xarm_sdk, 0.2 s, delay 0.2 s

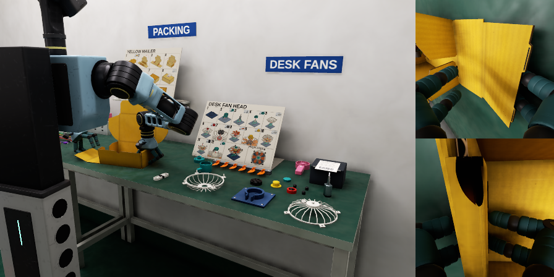R 438 -91 -4, 1 -3 -100, 0 100 -3, 8, tips 19 -12 109, 19 12 107, -19 11 108, -19 -12 108. L 437 239 34, 3 -65 -76, -3 76 -65, 65, tips 19 40 125, 19 -41 125, -19 -41 125, -19 41 125. Base. Camera -736 -784 455, 92 32 -24, 33 -94 0
right.set_servo_cartesian([438.4, -90.5, -3.6, -178.1, 0.4, 180.0])
right.set_gripper_position(61)
right.move_thumb(18.5, -12.4, 108.7)
right.move_index(18.6, 11.7, 107.3)
right.move_middle(-18.6, 10.8, 107.6)
right.move_ring(-18.6, -12.0, 108.0)
left.set_servo_cartesian([436.7, 238.8, 34.3, -139.6, -0.1, -177.6])
left.set_gripper_position(495)
left.move_thumb(18.5, 40.5, 124.6)
left.move_index(18.6, -40.7, 124.6)
left.move_middle(-18.6, -40.6, 124.5)
left.move_ring(-18.6, 40.5, 124.6)
base.move(0.0, 0.0, 0.0)

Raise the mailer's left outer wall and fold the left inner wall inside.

right.set_servo_cartesian([438.3, -91.3, -11.6, -178.3, 0.0, 179.9])
right.set_gripper_position(38)
right.move_thumb(18.5, -10.4, 107.5)
right.move_index(18.6, 10.9, 107.4)
right.move_middle(-18.6, 9.2, 107.1)
right.move_ring(-18.6, -9.9, 106.9)
left.set_servo_cartesian([437.9, 209.5, 46.2, -119.2, -0.5, -177.3])
left.set_gripper_position(535)
left.move_thumb(18.5, 43.9, 130.0)
left.move_index(18.6, -43.0, 128.9)
left.move_middle(-18.6, -42.9, 128.8)
left.move_ring(-18.6, 45.9, 129.7)
base.move(0.0, 0.1, 0.0)
